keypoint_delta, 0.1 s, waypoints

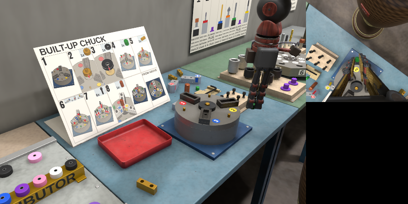R 316 382 729, 0 100 1, -12 1 -99, 14. Camera 507, 0 47 88, 100 -1 0

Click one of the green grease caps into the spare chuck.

R428489474498501490501500503
